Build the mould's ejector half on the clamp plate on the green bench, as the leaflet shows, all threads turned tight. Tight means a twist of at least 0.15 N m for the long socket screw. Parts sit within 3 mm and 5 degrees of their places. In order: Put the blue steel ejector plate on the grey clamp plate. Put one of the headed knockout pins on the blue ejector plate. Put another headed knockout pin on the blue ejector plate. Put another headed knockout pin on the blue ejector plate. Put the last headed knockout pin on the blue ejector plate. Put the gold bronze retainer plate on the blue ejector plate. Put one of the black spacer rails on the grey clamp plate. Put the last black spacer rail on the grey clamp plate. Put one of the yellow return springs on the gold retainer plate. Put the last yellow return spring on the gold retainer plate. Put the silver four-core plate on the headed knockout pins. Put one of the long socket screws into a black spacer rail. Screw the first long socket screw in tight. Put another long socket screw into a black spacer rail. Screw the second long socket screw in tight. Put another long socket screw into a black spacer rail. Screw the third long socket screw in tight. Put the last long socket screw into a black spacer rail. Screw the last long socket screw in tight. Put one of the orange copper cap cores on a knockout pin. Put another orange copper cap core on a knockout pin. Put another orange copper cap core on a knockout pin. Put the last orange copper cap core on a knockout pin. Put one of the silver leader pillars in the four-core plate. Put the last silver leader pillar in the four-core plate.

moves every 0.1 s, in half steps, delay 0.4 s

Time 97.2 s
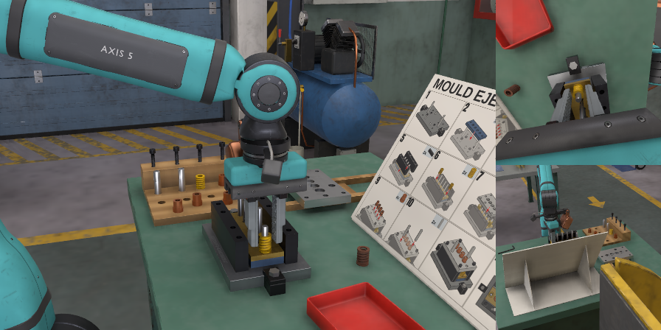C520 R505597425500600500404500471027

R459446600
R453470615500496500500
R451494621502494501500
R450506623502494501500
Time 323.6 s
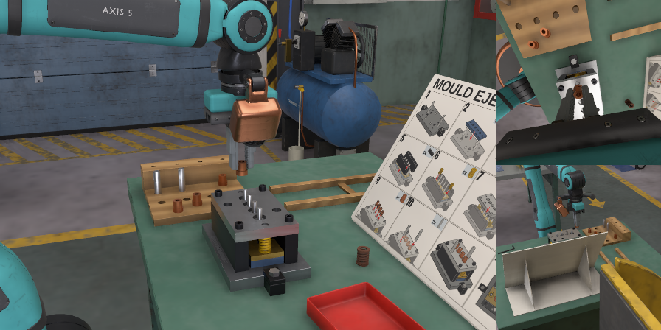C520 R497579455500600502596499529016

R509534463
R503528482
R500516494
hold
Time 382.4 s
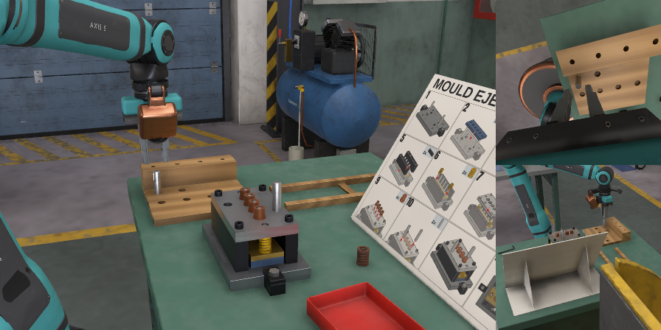C520 R452591498500600499596500529027

R498522499
R498536499
R498540499
R498536499
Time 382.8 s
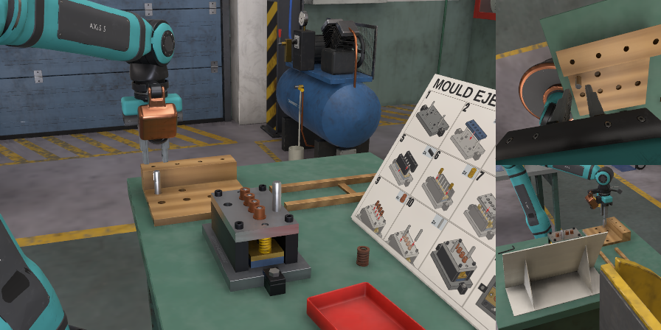C520 R452591498500600500596500529027

R500526500
hold
R498504499
hold
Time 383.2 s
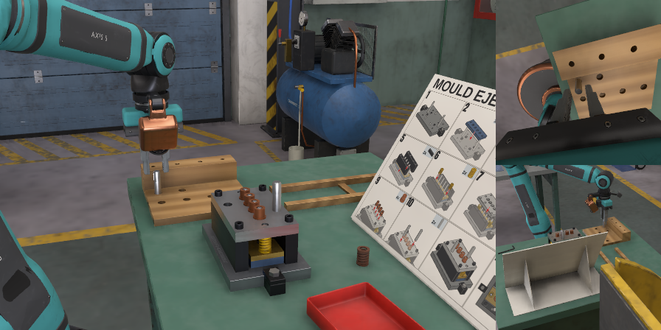C520 R452598498500600500596500529027

R498498499500500500473
hold
hold
hold
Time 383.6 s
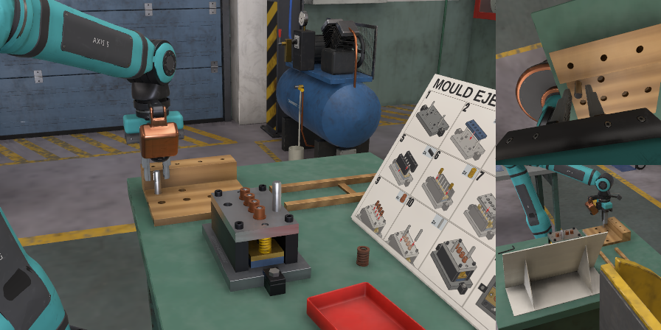C520 R452600498500600500596500529027

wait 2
R498486499
R498472499
R501450496
R505434489
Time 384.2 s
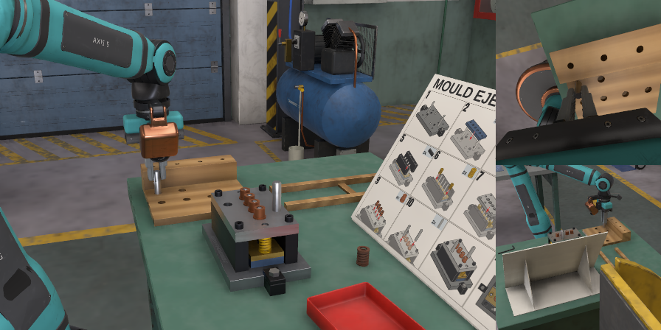C520 R452600498500600500596500529013

R521430467
R538436443
R554448418
R561456408
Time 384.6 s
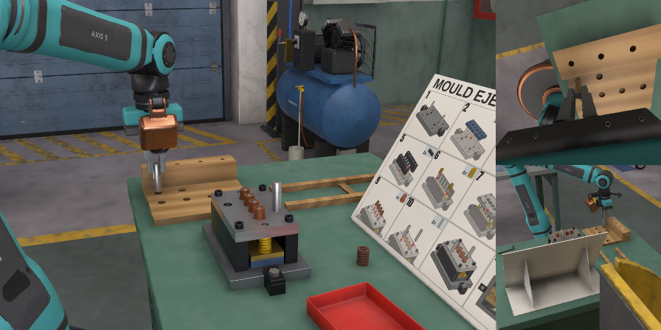C520 R453595498500600500596500529013

R565462403
R568464401
R568464401
R567466403
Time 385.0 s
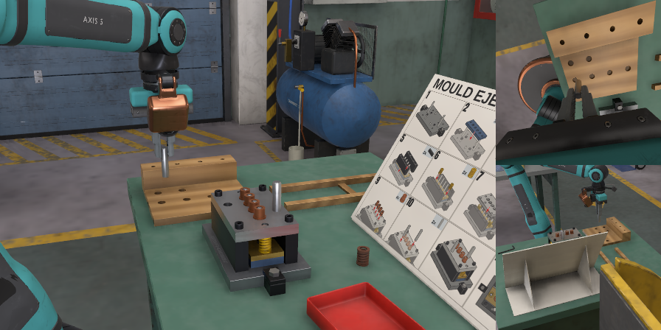C520 R460584488499600501596501529013

R565466405
R565466405
R564472407
R566480407
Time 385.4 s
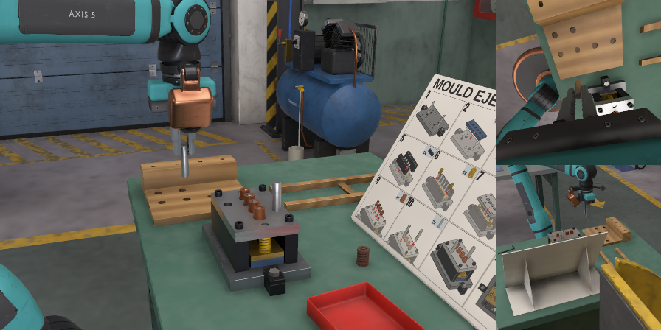C520 R472578471499600501596501529013

R556500421
R544518438
R526528462
R514526481
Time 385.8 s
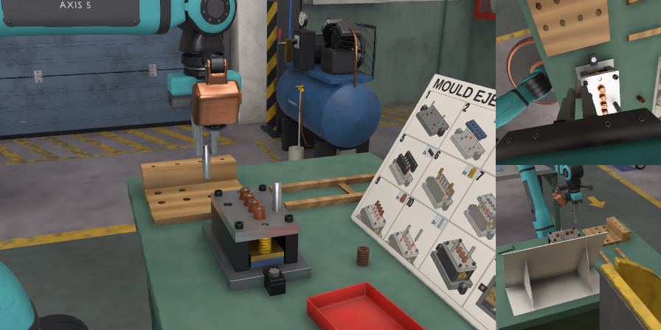C520 R481573456499600501596500529013

R504518493
hold
hold
hold
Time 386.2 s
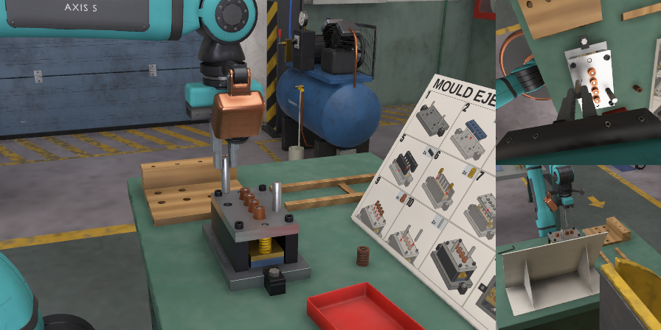C520 R490575445500600501596500529013

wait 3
R498500499
R498504499498500499500
R498506499
R500510500
R500512500
R500512500
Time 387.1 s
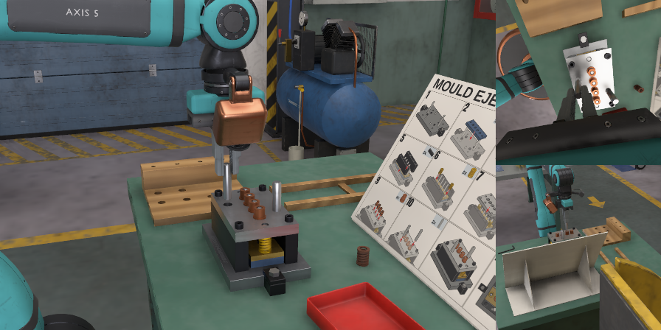C520 R490577444500600500596500529013

R498512499
R498512499
R498512499
R500512500
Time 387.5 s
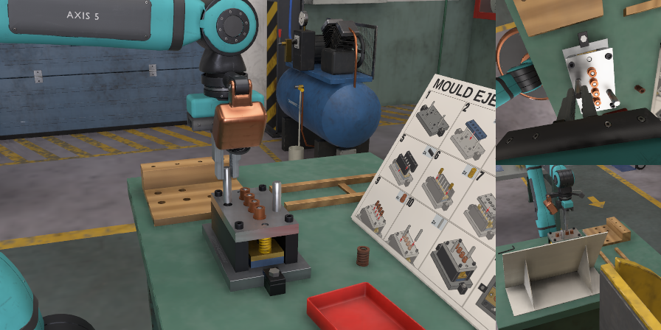C520 R491579444500600499596500529013

R500510500
hold
hold
R498500499500500500511
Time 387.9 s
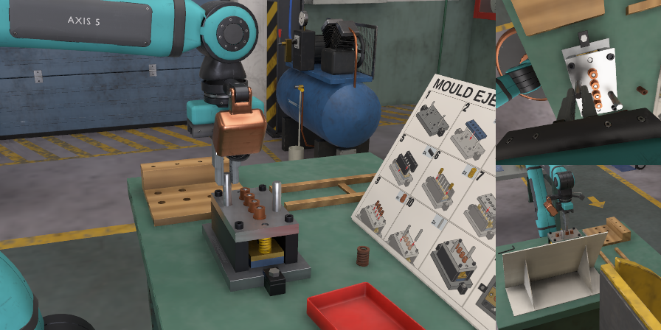C520 R490582444500600499596500529013

hold
R498498499
hold
hold
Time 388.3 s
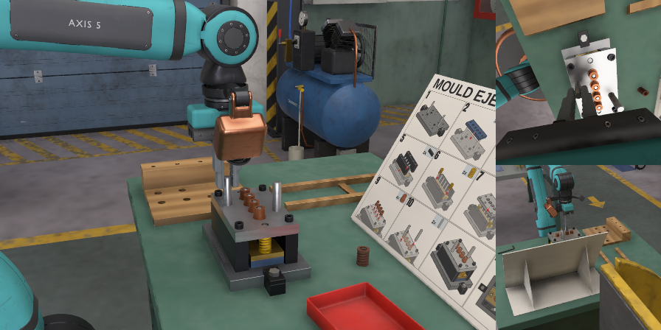C520 R491583444500600499596500529013

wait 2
R500488500500500500536
R500472500
R500444500
R500420500
R498404499
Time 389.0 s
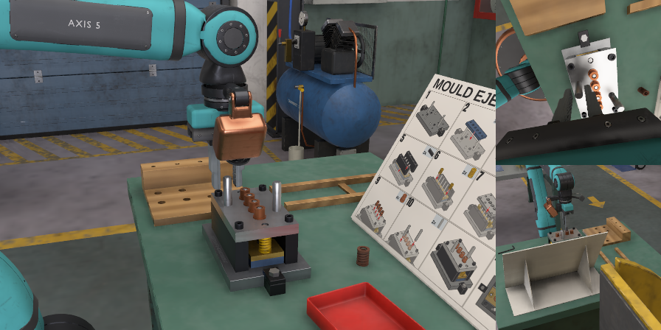C520 R490583444500600499596500529024

R498398499
R498408499
R500422500
R500446500
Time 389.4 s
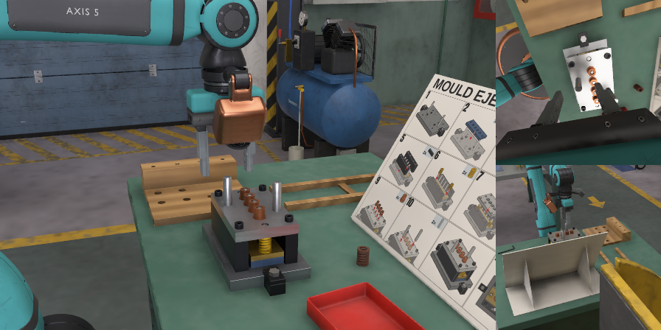C520 R491575444500600499596500529060

R500464500
hold
hold
hold
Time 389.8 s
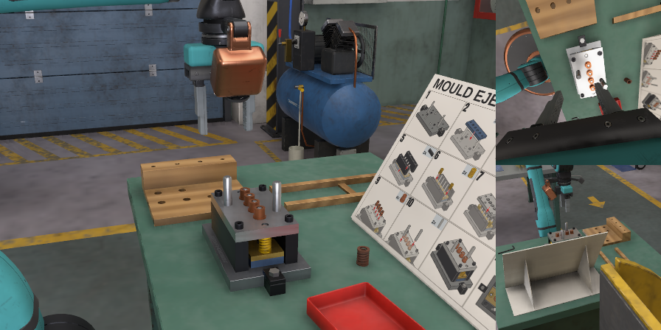C520 R490558444500600499596500529060

hold
hold
hold
hold
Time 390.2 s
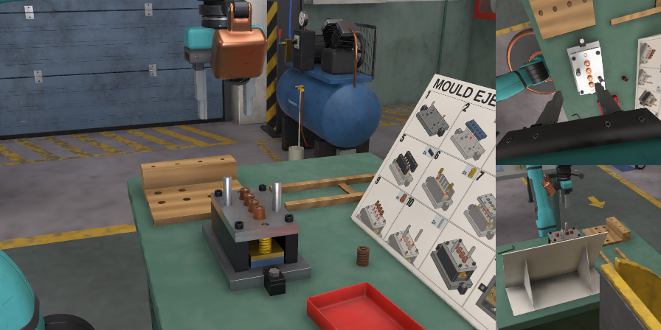C520 R490554444500600499596500529060

hold
hold
hold
hold
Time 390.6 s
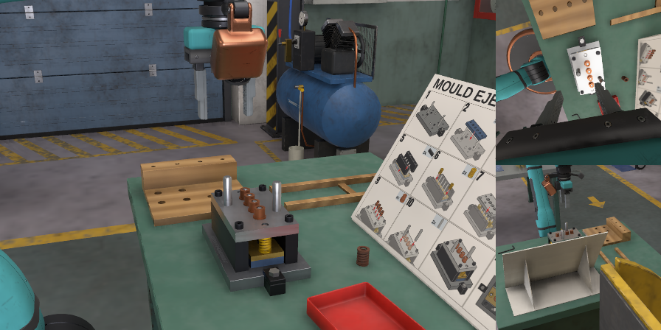C520 R490554444500600499596500529060

hold
hold
hold
hold
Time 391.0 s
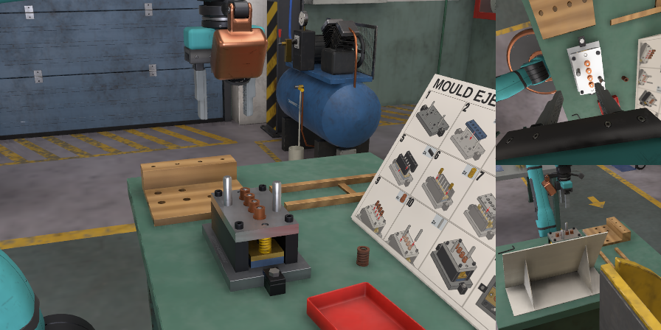C520 R490554444500600499596500529060

done
